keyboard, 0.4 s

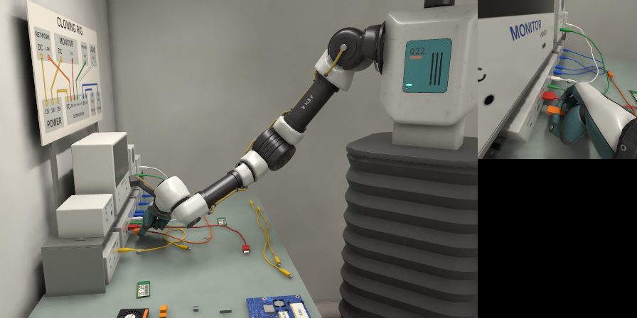R -289 447 1049, -52 85 1, -2 -3 100, 4, tips 18 33 107, 18 58 108, 6 45 63, -10 43 55, -22 42 51. Base. Camera 470, 0 21 98, 100 0 0

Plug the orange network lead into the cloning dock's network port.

> a7 s1 i1 x3
